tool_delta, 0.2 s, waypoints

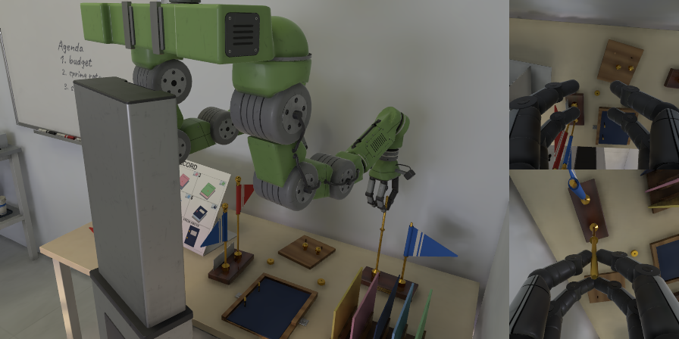R 389 546 1123, 0 100 -1, -76 0 -65, 2, tips 18 -8 147, 18 10 147, -18 5 145, -18 -6 145. L 124 482 1343, 0 100 0, 88 0 -47, 34, tips 18 25 147, 18 -25 146, -18 -25 146, -18 25 146. Base. Camera 815, 1 36 93, 100 -2 0

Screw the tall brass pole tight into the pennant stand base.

R501494498500501537498t500510495i500486494m500491496r500509496 L500500500500500500501i500500501m500500501r500501501 B500500500
